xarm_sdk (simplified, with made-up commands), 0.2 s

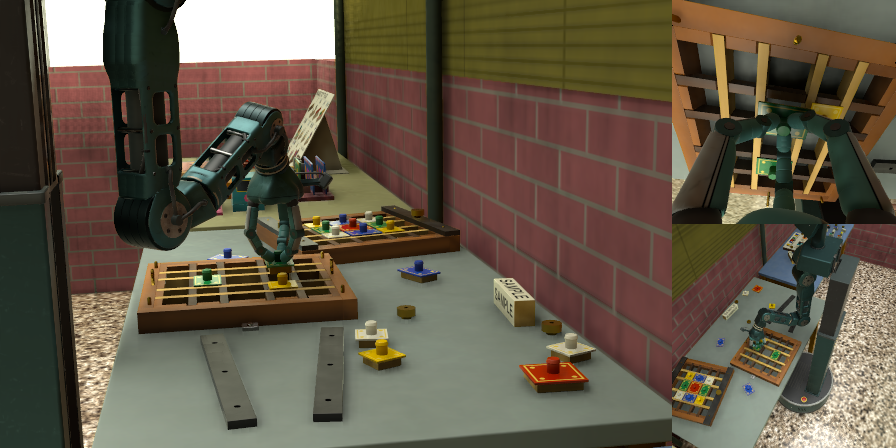R 276 220 78, 2 0 -100, -38 -92 -1, 13, tips 0 -15 151, 12 7 151, -13 8 151. Base. Camera 104 -1409 438, 16 97 -19, 98 -17 -3
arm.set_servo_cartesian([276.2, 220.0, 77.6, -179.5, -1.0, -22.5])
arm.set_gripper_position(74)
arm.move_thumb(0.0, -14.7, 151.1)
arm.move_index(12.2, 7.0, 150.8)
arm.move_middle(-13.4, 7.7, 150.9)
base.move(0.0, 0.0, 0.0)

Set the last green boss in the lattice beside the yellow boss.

arm.set_servo_cartesian([276.1, 220.1, 72.5, -179.1, -0.6, -22.5])
arm.set_gripper_position(0)
arm.move_thumb(0.0, -8.3, 147.9)
arm.move_index(2.6, 1.9, 145.6)
arm.move_middle(-3.6, 2.4, 145.7)
base.move(-0.1, 0.0, 0.0)
